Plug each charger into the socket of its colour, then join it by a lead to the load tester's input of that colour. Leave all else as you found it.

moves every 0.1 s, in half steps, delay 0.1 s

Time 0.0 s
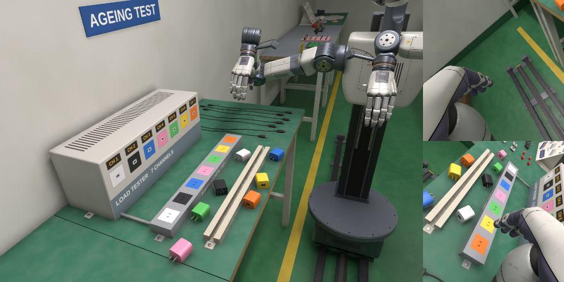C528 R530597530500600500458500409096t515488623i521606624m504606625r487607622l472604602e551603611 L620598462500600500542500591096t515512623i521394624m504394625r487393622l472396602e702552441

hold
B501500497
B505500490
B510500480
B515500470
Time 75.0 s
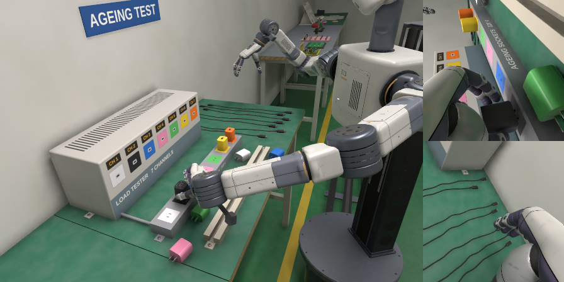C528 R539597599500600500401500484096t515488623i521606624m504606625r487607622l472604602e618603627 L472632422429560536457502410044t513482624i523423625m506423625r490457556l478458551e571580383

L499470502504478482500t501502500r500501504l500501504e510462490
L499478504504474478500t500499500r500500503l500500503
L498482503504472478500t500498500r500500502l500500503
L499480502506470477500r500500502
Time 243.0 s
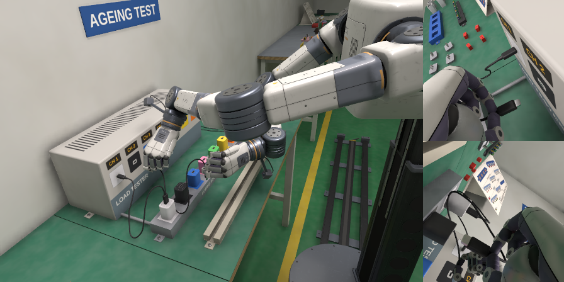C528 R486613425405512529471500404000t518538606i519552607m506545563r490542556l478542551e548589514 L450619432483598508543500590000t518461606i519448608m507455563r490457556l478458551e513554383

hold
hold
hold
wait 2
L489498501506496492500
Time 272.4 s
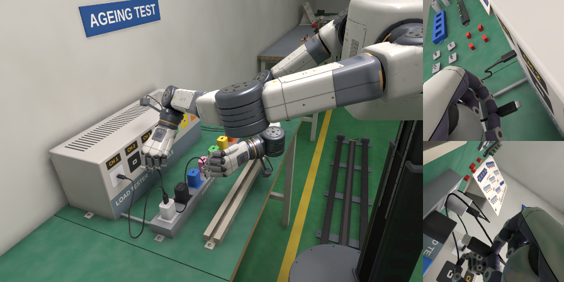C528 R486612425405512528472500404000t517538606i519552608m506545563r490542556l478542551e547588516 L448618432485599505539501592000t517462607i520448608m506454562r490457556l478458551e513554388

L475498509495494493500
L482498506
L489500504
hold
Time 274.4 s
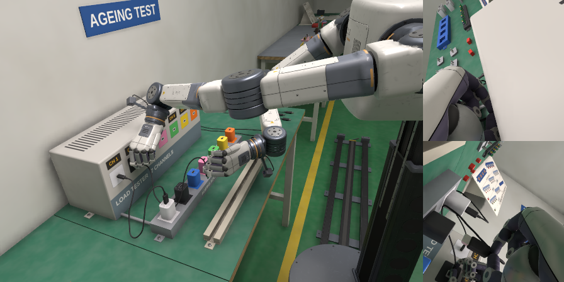C528 R487612425405511528472500404000t517538606i519552608m506545563r490542556l478542551e547588516 L440617435490599500537504593000t515461607i519447609m506456565r490458557l479459552e516554407

L496500502t503497497i501502496m500502503l500500502
R493504502 L500500497t502506499i499492498m500502505r500501507l501502506
L500500497t502510500i499489499m500500508r500501506
L501498498t502511501i499488500m500499506l500501504
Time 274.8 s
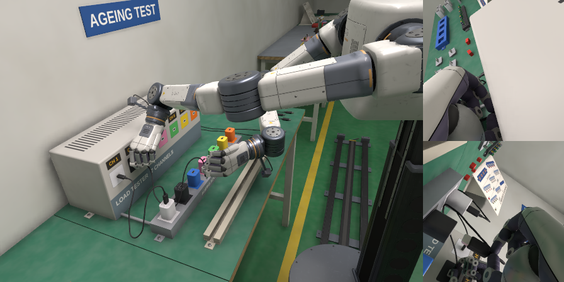C528 R486612426405511528472500404000t517538606i519552608m506545563r490542556l478542551e547588516 L440617435489599500538504592000t516463605i519443607m506458569r490459562l479460556e515554403

Lt502509501i499493501r500500502l500500502
R487496500500502500500e491492493 L504484498t502506500i500498500m500500502r500500502
R460490496500508503500e484488478 L505458497t501500500i500501500e490472480
R437488493502514504500e483488464 L509440479501498498500t500498500
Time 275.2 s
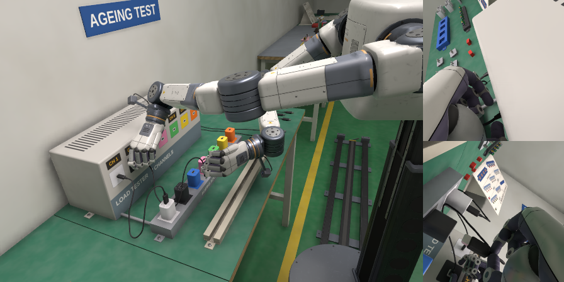C528 R485612426405511529471500404000t517538606i519552608m506545563r490542556l478542551e546587516 L441615435489599500538504592013t518474606i518434608m506457574r490459566l479461559e514553402

R431494491502516504500e486494453 L515438448501496498500t499497500
R435506492502516504500e490498454 L519452414503492500500
R441516492500514503500e493500454 L522468390502490501500
R457516494500510503500 L522480380502488501500
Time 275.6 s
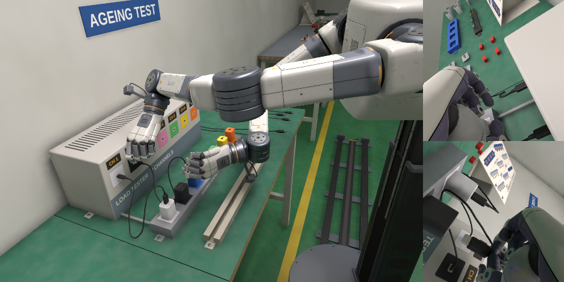C528 R472611425408508539461500408000t517538606i519552608m506545563r490542556l478542551e543586507 L444604424489599501535503594010t518471606i518435607m506457575r490459566l479461560e512546388

R476510499 L525484377501486498500
R494502501 L525484377501486498500e523486386
L524482379503488500500
L524482379503488500500
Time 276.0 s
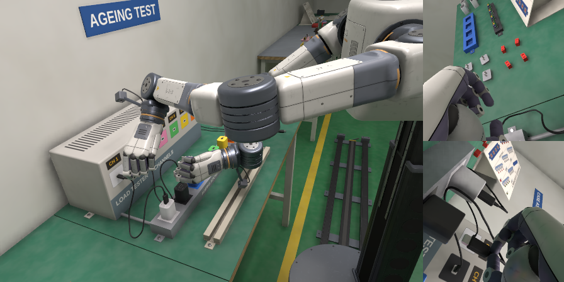C528 R467613424409507542458500409000t517538606i519552608m506545563r490542556l478542551e543586503 L448601400489599501527502596010t517471606i518435607m506457575r490459566l479461560e514544365

L522482378503486500500
L524486379500486500500e545490411
L524486379500488500500e544482418
L521486392500490500500
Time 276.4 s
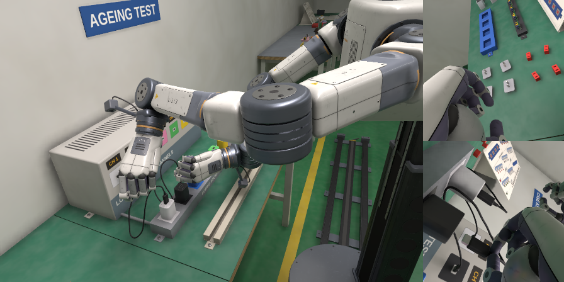C528 R467613424409507542458500409000t517538606i519552608m506545563r490542556l478542551e543586503 L453598376488599501518501598010t517471606i518435607m506457575r490459566l479461560e522542345

L517488414502492501500
L512490443502494501500
L505496474
hold
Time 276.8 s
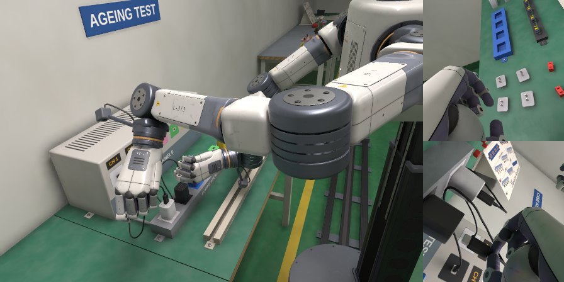C528 R467613424409507542458500409000t517538606i519552608m506545563r490542556l478542551e543586503 L456596360487599502513500599010t517471606i518435607m506457575r490459566l479461560e529540334

hold
hold
hold
hold
R500502497
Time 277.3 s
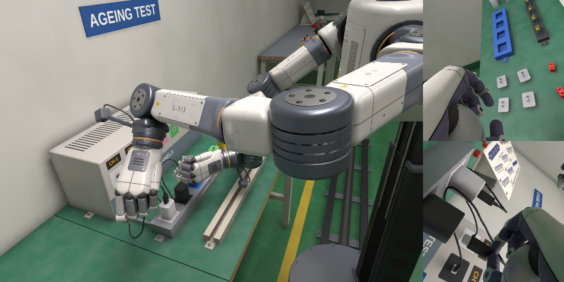C528 R467613424409507542458500409000t517538606i519552608m506545563r490542556l478542551e543586503 L456596360487599502513500599010t517471606i518435607m506457575r490459566l479461560e530540333

hold
hold
hold
R500502497499494504500
R498506496498490506500
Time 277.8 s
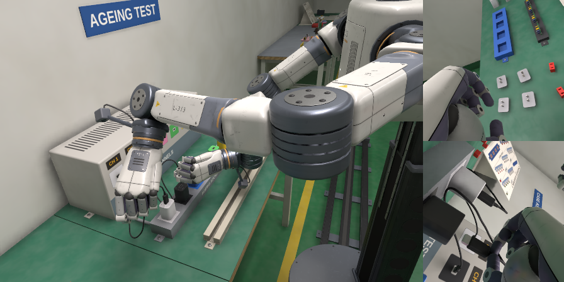C528 R467613424409507542458500409000t517538606i519552608m506545563r490542556l478542551e543586503 L456596360488599502513500599010t517471606i518435607m506457575r490459566l479461560e530540333

R498512499498490506500
R498516499499494504500
R501512498
R501506498500498500500
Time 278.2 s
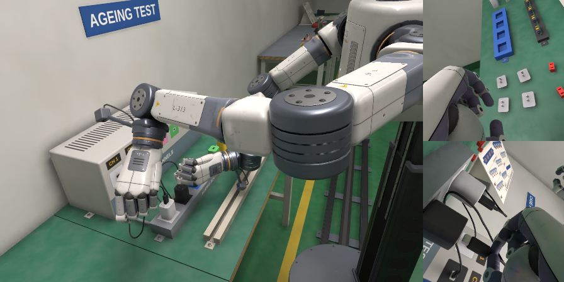C528 R467615423407504536464497407000t517538606i519552608m506545563r490542556l478542551e543587504 L456596360488599502513500599010t517471606i518435607m506457575r490459566l479461560e530540333

hold
hold
hold
hold
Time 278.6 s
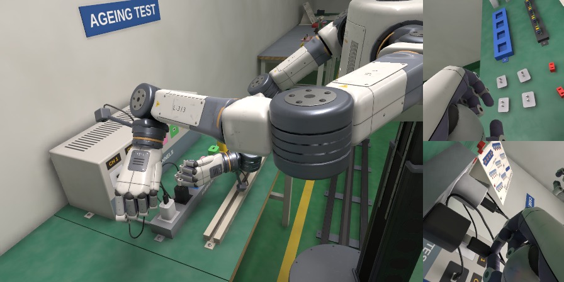C528 R467616423407504536464497407000t517538606i519552608m506545563r490542556l478542551e543587504 L456596360488599502513500599010t517471606i518435607m506457575r490459566l479461560e530540333

R498504499
R498508499
R498512499
R500514500498500499500
R500518500498500496500
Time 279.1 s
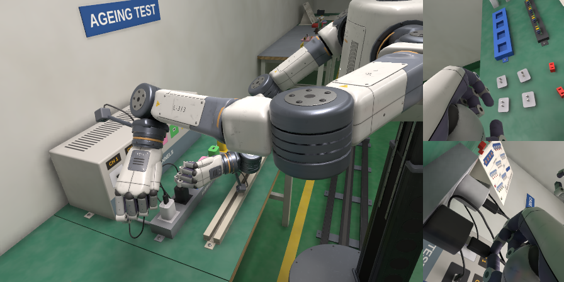C528 R467617423407504536464497407000t517538606i519552608m506545563r490542556l478542551e544588503 L456596360487599502513500599010t517471606i518435607m506457575r490459566l479461560e530540333

R500524503498500493500e505500497
R500528503497500490500e505500497
R500528503e504502498
R502528504498500493500
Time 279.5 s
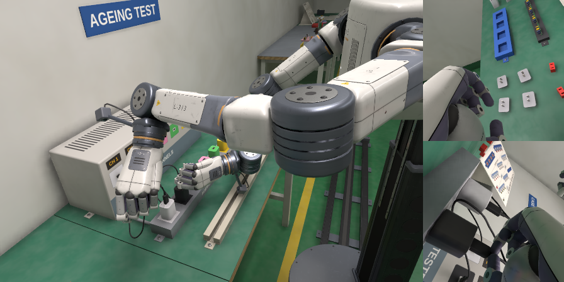C528 R467619423407507535464497407000t517538606i519552608m506545563r490542556l478542551e544587503 L456595360487599501513500599010t517471606i518435607m506457575r490459566l479461560e530540333

hold
hold
R499510502i505479483r500501500
R500498500t504515491i503486489m500500502r500500501l500499501
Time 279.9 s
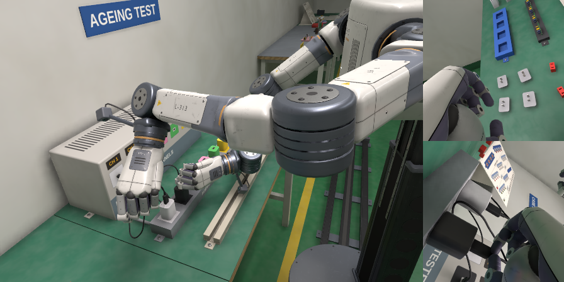C528 R467619423407509535464496407000t516539606i519552608m506545563r490542556l478542551e544587503 L457595361487599501513500599010t517471606i518435607m506457575r490459566l479461560e530540333

R498496499t503503497i501500496m500500504r500499504l501498505
Rt502492500i499511499m500498508r500499506l500499506
Rt501490501i498513500m500499509r500499505l501498507
R505498497t501489502i498513501m500499507
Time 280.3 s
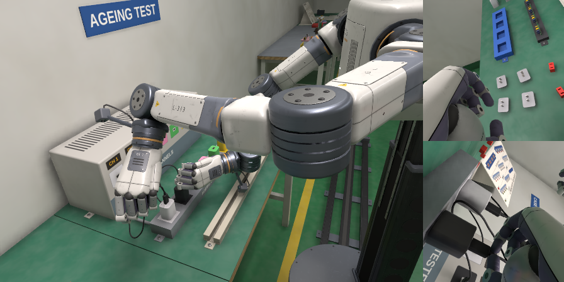C528 R467619423407510535464497407000t518536605i519557606m506543569r490541561l478540555e544587504 L456596361488599502513500599010t517471606i518435607m506457575r490459566l479461560e530540333

R526494490t500495501i499505501r500500502l501499503
R548490481t500499500r500500502
R565490475497500490500
R569492473496498479500t500501500i500499500r500500502e504506501
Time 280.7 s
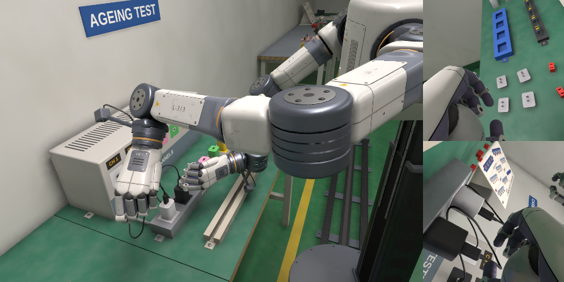C528 R473618420407511535464497407011t518528607i518566608m506543574r490541564l479539559e545588504 L456596360488599502513500599010t517471606i518435607m506457575r490459566l479461560e530540333

R558494477492496468500e499498504
R543498480491496463500r500499501
R534500483491496460500r500499501
R532500485489494459500
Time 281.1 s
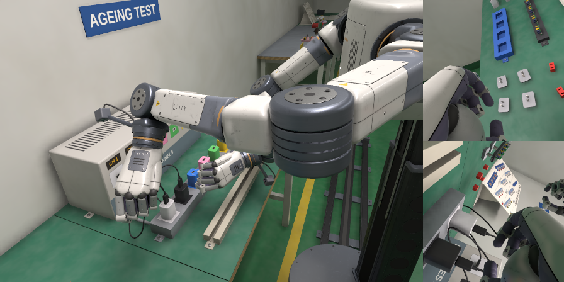C528 R484617416411532532466500406010t518529607i518565608m506543574r490541565l479539559e545589504 L456596360488599502513500599010t517471606i518435607m506457575r490459566l479461560e530540333

R534500486489494459500
R534500486489496459500
R532502485489496459500e490486500
R531502483489494459500
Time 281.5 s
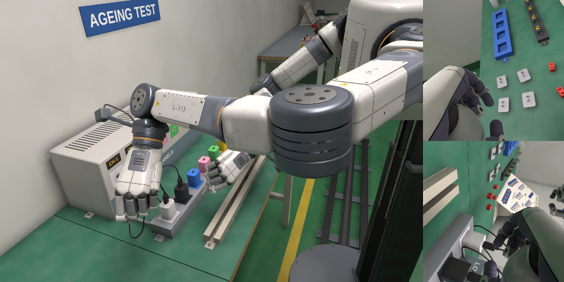C528 R491619413422558526470502405010t518529607i518565608m506543574r490540566l479539559e545588505 L456596360487599502513500599010t517471606i518435607m506457575r490459566l479461560e530540333

R531502483489494459500
R531502486491494460500
R532502485491496460500
R531504483489496459500
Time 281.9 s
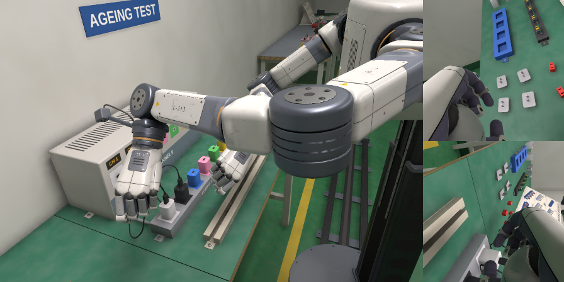C528 R498620409440578518474503403010t518529607i518565608m506543574r490540566l479539559e543585505 L456596360488599502513500599010t517471606i518435607m506457575r490459566l479461560e530540333

R531504483489496459500
R530504485489494459500
R530506485489494459500
R530506485489494459500
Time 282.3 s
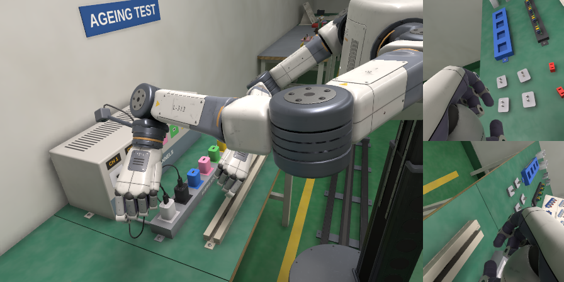C528 R505621406464592511478503402010t518529607i518565608m506543574r490540566l479539559e542585505 L456596360488599502513500599010t517471606i518435607m506457575r490459566l479461560e530540333

R531506483489494459500
R530506485489496459500
R528506487491496460500
R528508487491496460500
